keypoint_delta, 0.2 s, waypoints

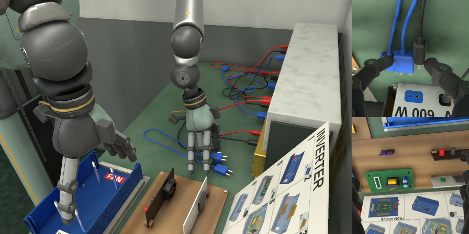R -159 352 336, 0 100 0, 42 0 91, 126, tips 0 -75 145, 23 74 147, 0 74 147, -23 74 147. L 67 532 592, 28 94 -21, 43 7 90, 38, tips 0 27 145, 23 -102 130, 0 -29 147, -23 -103 129. Base. Camera 567, -4 57 82, 100 7 0

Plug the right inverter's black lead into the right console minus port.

R500500500500500500500500500 L488498494494500489510502516t500499500i500499499m500503499r500500500 B500500500
